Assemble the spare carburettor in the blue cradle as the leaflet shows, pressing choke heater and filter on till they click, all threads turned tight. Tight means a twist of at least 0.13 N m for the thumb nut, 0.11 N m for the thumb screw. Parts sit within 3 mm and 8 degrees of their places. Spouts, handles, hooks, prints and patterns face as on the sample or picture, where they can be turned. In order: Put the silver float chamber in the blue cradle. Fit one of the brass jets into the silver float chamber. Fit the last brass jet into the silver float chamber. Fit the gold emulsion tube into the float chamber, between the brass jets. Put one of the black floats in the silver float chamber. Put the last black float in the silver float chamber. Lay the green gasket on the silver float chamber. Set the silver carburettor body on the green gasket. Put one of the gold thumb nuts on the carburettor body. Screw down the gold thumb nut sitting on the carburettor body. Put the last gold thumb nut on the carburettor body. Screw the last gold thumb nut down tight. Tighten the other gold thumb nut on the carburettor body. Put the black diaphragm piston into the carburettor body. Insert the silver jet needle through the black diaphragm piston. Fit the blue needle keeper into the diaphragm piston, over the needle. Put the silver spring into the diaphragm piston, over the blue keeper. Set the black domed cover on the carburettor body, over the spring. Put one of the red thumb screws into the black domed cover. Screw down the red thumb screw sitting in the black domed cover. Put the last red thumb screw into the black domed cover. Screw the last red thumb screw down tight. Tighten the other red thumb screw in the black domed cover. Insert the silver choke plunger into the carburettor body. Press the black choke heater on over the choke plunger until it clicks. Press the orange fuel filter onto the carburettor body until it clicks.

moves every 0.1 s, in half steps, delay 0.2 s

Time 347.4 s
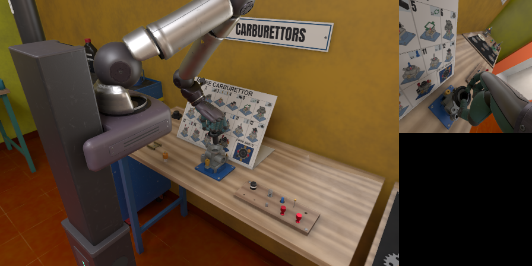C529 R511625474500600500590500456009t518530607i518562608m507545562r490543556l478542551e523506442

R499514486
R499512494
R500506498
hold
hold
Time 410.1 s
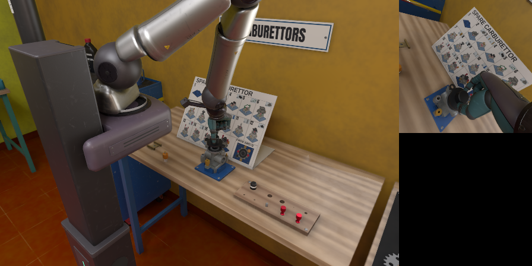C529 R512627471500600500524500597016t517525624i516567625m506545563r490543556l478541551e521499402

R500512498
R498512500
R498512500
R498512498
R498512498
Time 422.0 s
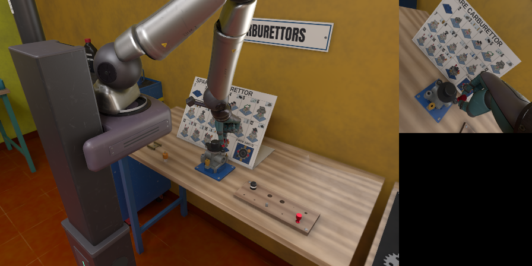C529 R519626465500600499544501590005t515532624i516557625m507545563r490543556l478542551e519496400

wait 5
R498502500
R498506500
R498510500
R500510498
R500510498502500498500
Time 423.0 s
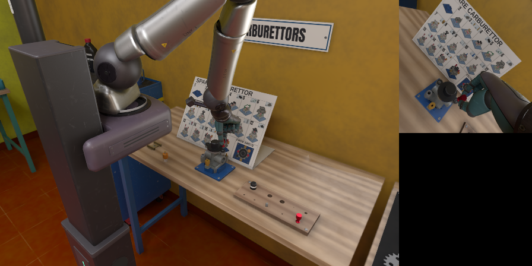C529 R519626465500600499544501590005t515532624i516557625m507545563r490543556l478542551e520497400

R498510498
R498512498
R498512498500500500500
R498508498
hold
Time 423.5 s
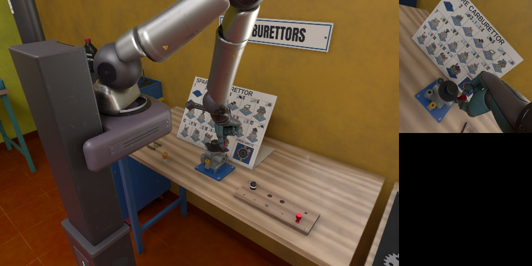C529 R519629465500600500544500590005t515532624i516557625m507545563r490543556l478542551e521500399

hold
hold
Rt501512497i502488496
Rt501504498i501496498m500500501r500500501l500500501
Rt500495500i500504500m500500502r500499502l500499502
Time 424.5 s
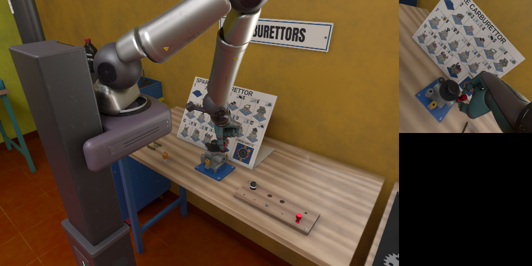C529 R519630465500600500544500590010t511528624i520561625m507545566r490542558l478541553e522500399

Rt501508500i500492499m500500502r500500501
Rt507510499i495489497
Rt509511498i494488496r500500501
Rt509506499i495492497l500500501
Rt510506499
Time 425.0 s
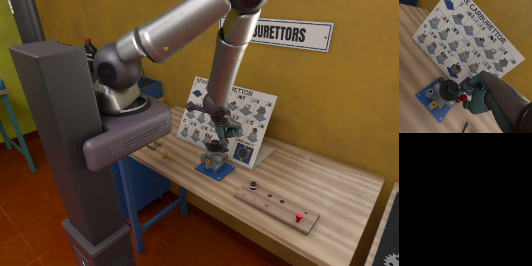C529 R519630465500600500544500590000t506537624i526553625m507545568r490542560l478541555e522500399

hold
Rt510508498i496492496
Rt510509497i495492496m500500501
Rt510510497i495491496
Rt510511496
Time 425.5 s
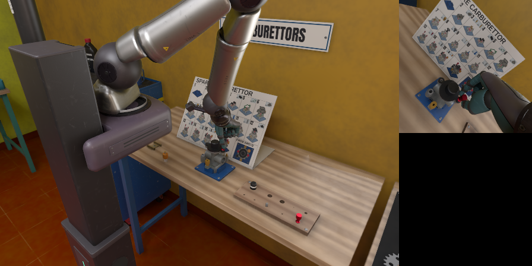C529 R519630465500600500544500590000t508535624i523555626m507545568r490542561l478541556e522500399

hold
Ri500488496r500500501
R498500498t502499500i498501500
Rt501495500i498504500
Ri499504499
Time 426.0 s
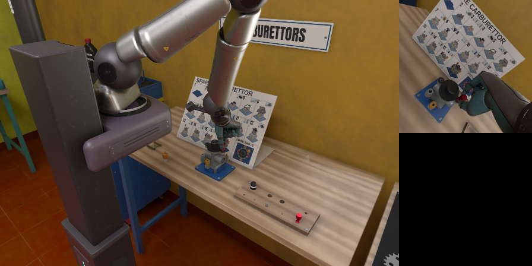C529 R519630465500600500544500590004t515532624i517558626m507545569r490542562l478541556e522500399

Rt496497499i503502499
Rt491501500i509499500
Rt488505500i512496500
Rt490506500i510494500
Rt497507499i503493499
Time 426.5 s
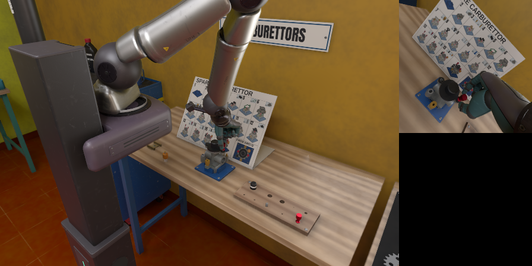C529 R519630465500600500544500590009t509529624i522561626m507545569r490542562l478541556e522500399

Rt505510499i497491498
Rt509511499i493488497
Rt510507500i494492498
hold
Rt510507498
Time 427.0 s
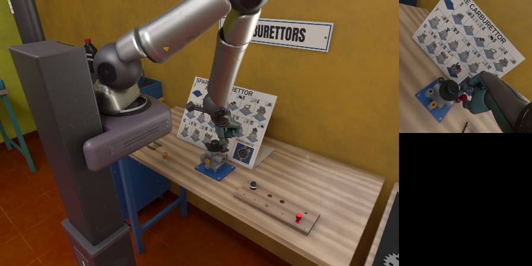C529 R519630465500600500544500590000t505537624i525553626m507545569r490542562l478541556e522500399

Rt510508497i497492496
Rt510509497i496491496
Rt510510496i496491495
Rt510510496i496490495
Rt509511496
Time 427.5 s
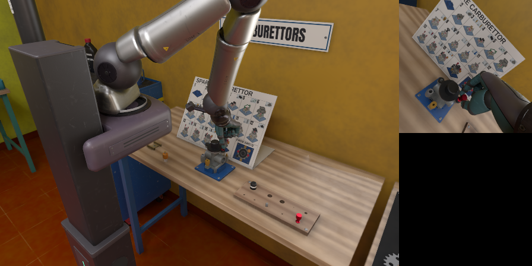C529 R519630465500600500544500590002t510534624i521556626m507545569r490542562l478541556e522500399

Ri499488496
Rt502500500i498500500
Rt502497500i499503500
Rt501495500i499504500
Rt499496500i502503500
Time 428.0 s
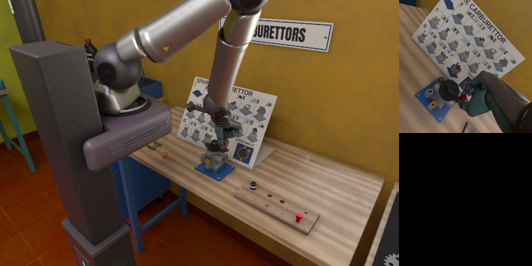C529 R519630465500600500544500590006t515532624i516559626m507545569r490542562l478541556e522500399

Rt492499500i506501500
Rt488503500i510497500
Rt488506500i511494500
Rt494507499i506493499
Rt502509499i499491498
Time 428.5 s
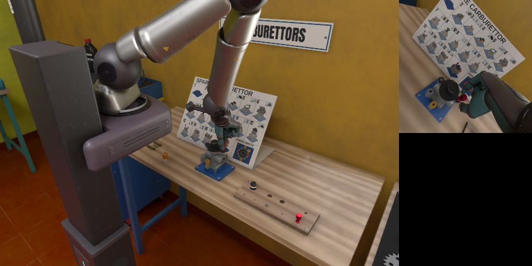C529 R519630465500600500544500590010t509529624i522561626m507545569r490542562l478541556e522500399

Rt508511499i494489497
Rt509511499i494489497
Rt510506499i496492497
hold
Rt510507498i496492496
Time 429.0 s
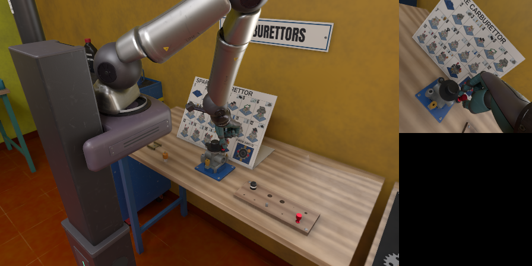C529 R519630465500600500544500590000t505537624i525553626m507545569r490542562l478541556e522500399

Rt510508498i495492496
Rt510509497i495491496
Rt511510497i496490496
Rt510511496i497489495
hold
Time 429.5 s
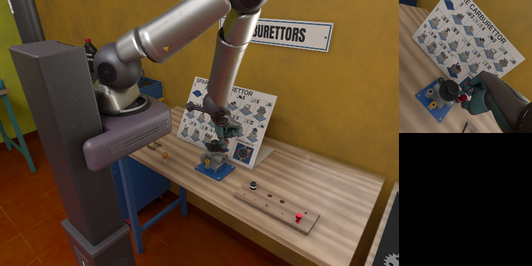C529 R519630465500600500544500590002t510534624i521556626m507545569r490542562l478541556e522500399

hold
Rt502498500i498502500
Rt502495500i499504500
Rt500495500
Rt495497500i504502500
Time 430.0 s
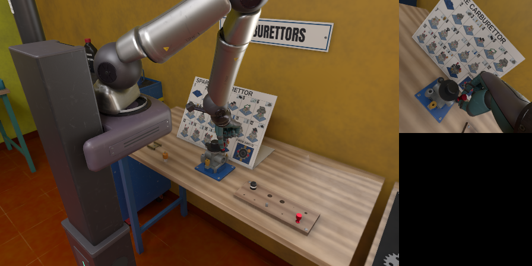C529 R519630465500600500544500590006t515531624i516559626m507545569r490542562l478541556e522500399

Rt490502500i509499500
Rt488505500i512495500
Rt491507500i508494500
Rt499508499i502492499
Rt506510498i496490497
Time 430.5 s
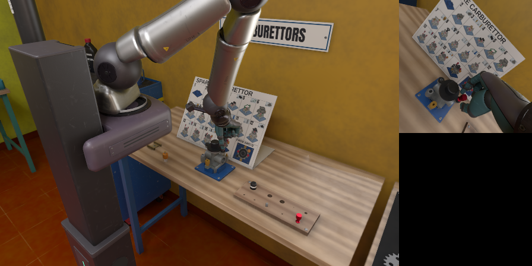C529 R519630465500600500544500590006t505531625i527559626m507545569r490542562l478541556e522500399

Rt510511498i494488496
Rt510506499i495492497
hold
Ri496492497
Rt510508498i496492496
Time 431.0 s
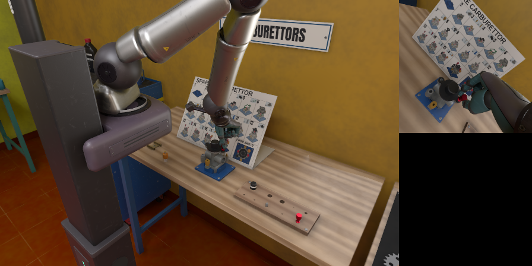C529 R519630465500600500544500590000t507536624i525553625m507545569r490542562l478541556e522500399

Rt510509497i495491496
Rt510509497
Rt510510496i496490495
hold
Rt508512496i499488496
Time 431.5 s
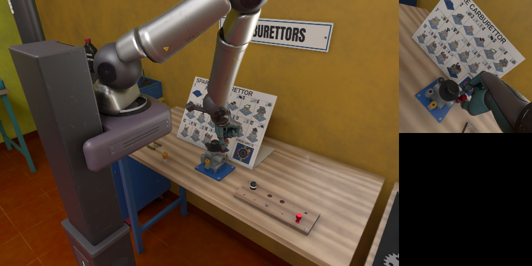C529 R519630465500600500544500590003t511533624i520557626m507545569r490542562l478541556e522500399

Rt503499500i498501500
Rt502496500i498503500
Rt501495500i499504500
Rt497497500i502503500
Rt492500500i508500500
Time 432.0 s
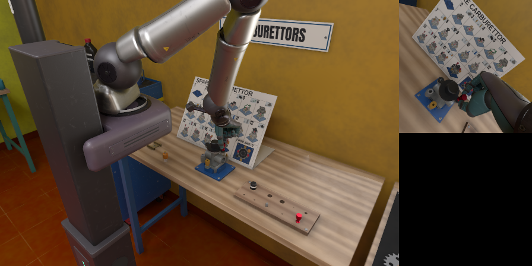C529 R519630465500600500544500590008t516530624i516560626m507545569r490542562l478541556e522500399

Rt488504500i511496500
Rt489506500i510494500
Rt495507500i504493499
Rt503509499i498491498
Rt509511498i494489496
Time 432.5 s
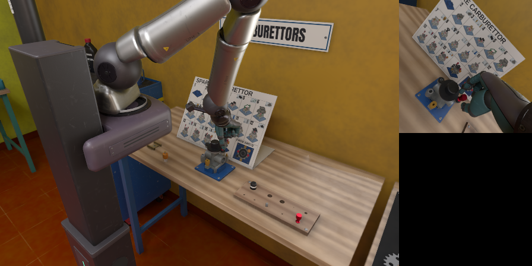C529 R519630465500600500544500590006t505531624i527558626m507545569r490542562l478541556e522500399

Rt511507499i495491497
hold
Ri496492497
Rt509507498i495492496
Rt510508497
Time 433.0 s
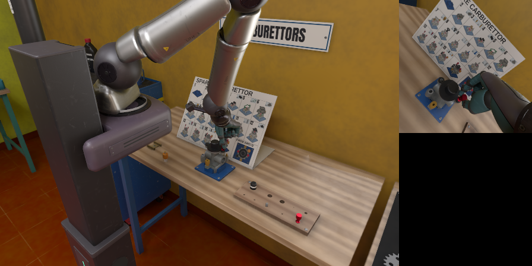C529 R519630465500600500544500590000t507536624i525554626m507545569r490542562l478541556e522500399

Rt510509497i496491496
Ri496490496
Rt509511496
Rt508512496
R498500498t503500500i498500500
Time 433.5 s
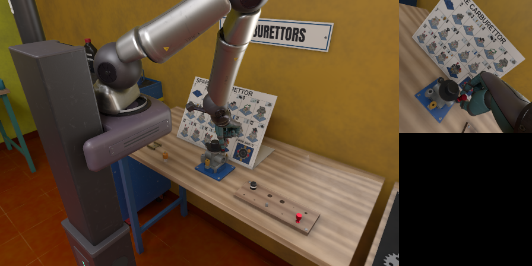C529 R519630465500600500544500590003t512533625i518557626m507545569r490542562l478541556e522500399

Rt502497500i499502500
Rt502495500i499504500
Rt500496499i501503499
Rt494499500i506501500
Rt489503500i510498500
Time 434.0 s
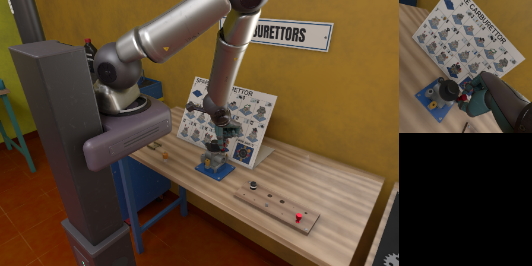C529 R519630465500600500544500590009t517529624i516561626m507545569r490542562l478541556e522501400

Rt488506500i511495500
Rt492507499i506494499
Rt500508499i500492498
Rt507510499i495489497
Rt509511499i494488497
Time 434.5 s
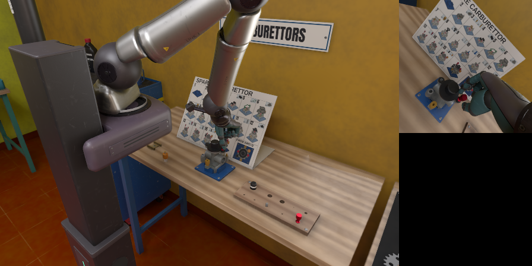C529 R519630465500600500544500590002t503534624i528556625m507545569r490542562l478541556e522501400

Rt510506500i496492498
Rt510506499i496493497
Rt510507498
Rt510508497i495492496
Rt510509497
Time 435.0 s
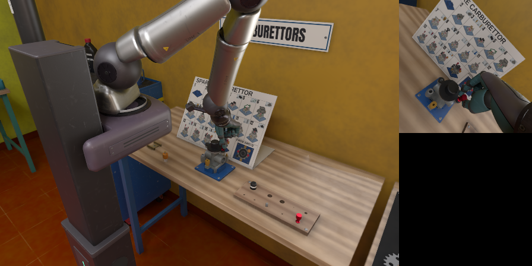C529 R519630465500600500544500590000t507536625i525554626m507545569r490542562l478541556e522500399

Rt510510497i495490496
Rt510511496
hold
Ri500488496
Rt502499500i499501500
